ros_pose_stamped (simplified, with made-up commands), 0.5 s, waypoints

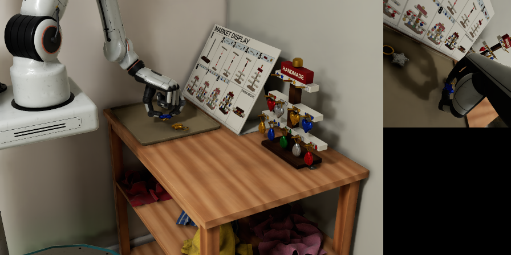R 488 126 32, -1 -22 -98, 87 -48 10, 9, tips 24 43 154, 26 86 157, 9 62 92, -14 58 83, -31 58 75. Camera -146 -1335 726, 41 81 -42, 89 -45 -1
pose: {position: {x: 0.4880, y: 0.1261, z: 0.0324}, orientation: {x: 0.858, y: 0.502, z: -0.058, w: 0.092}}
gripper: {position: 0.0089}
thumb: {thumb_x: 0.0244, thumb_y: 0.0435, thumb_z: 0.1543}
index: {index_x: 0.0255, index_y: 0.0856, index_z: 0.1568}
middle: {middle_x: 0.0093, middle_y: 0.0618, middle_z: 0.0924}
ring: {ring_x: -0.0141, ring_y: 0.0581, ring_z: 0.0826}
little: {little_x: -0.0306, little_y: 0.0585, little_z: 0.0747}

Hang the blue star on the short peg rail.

pose: {position: {x: 0.5529, y: 0.0582, z: 0.0762}, orientation: {x: 0.761, y: 0.574, z: -0.085, w: 0.290}}
gripper: {position: 0.0000}
thumb: {thumb_x: 0.0254, thumb_y: 0.0475, thumb_z: 0.1533}
index: {index_x: 0.0257, index_y: 0.0826, index_z: 0.1553}
middle: {middle_x: 0.0093, middle_y: 0.0627, middle_z: 0.0914}
ring: {ring_x: -0.0146, ring_y: 0.0595, ring_z: 0.0815}
little: {little_x: -0.0300, little_y: 0.0584, little_z: 0.0747}
